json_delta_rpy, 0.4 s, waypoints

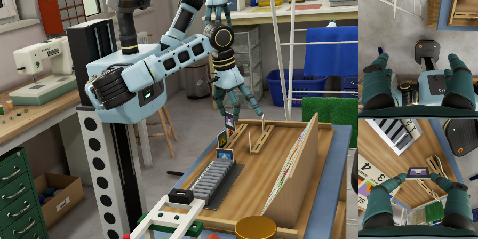R 514 -243 143, 8 11 -99, -80 60 0, 42, tips 19 -29 131, 19 29 131, -19 92 115, -19 -92 115. L 341 162 310, 0 0 -100, 0 -100 0, 112, tips 19 66 131, 19 -66 131, -19 -66 131, -19 66 131. Base. Camera 891 -1329 560, -43 84 -35, 90 41 -12

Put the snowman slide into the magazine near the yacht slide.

{"right": {"position": {"x": -7.0, "y": -88.6, "z": -20.1}, "rotation": {"roll": -0.6, "pitch": -0.1, "yaw": 32.4}, "grip": 0.24, "thumb": {"thumb_x": 0.0, "thumb_y": 6.2, "thumb_z": -1.1}, "index": {"index_x": 0.0, "index_y": -11.6, "index_z": -2.1}, "middle": {"middle_x": 0.0, "middle_y": -0.7, "middle_z": 0.7}, "ring": {"ring_x": 0.0, "ring_y": 0.7, "ring_z": 0.7}}, "left": {"position": {"x": 0.1, "y": -0.1, "z": 0.0}, "rotation": {"roll": 0.0, "pitch": -0.1, "yaw": 0.0}}, "base": {"forward": -0.2, "left": 0.2, "turn_left": 0.0}}
